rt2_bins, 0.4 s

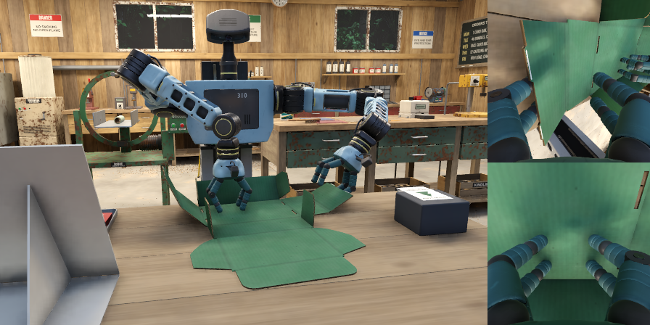R 452 -56 16, 0 1 -100, 9 -100 -1, 47, tips 19 -33 130, 19 31 130, -19 31 130, -19 -31 130. L 454 229 52, 5 -64 -77, 7 -76 64, 57, tips 19 37 131, 19 -36 131, -19 -37 131, -19 37 131. Base. Camera 1435 -177 334, -97 16 -20, 17 99 -1

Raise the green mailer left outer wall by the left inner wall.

0 128 128 128 128 128 128 130 128 128 128 128 128 128 128 128 128 128 128 128 131 96 180 87 124 128 126 128 128 128 128 128 128 128 128 128 128 128 128 128 128 128
